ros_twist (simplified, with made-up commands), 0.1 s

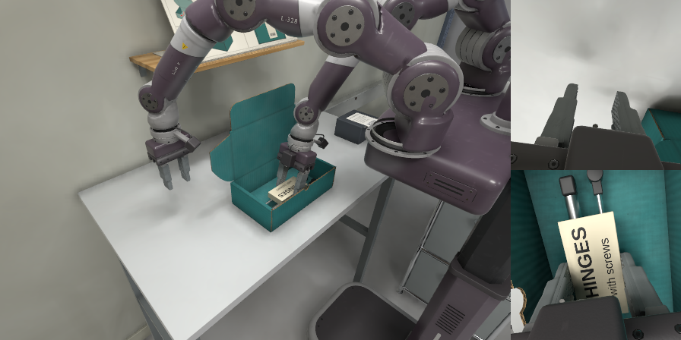R 315 205 938, 0 25 -97, 100 1 1, 54. L 472 464 1013, -2 0 -100, 1 -100 0, 40. Base. Camera -114 715 1466, 61 -54 -58, -67 -74 -2

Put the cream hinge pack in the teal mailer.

right_twist: {linear: {x: -0.004, y: 0.002, z: -0.001}, angular: {x: 0.00, y: 0.00, z: 0.00}}
right_gripper: {position: 0.067}
left_twist: {linear: {x: 0.000, y: 0.000, z: 0.000}, angular: {x: 0.00, y: 0.00, z: 0.00}}
left_gripper: {position: 0.040}
cmd_vel: {linear: {x: 0.000, y: 0.000}, angular: {z: 0.00}}
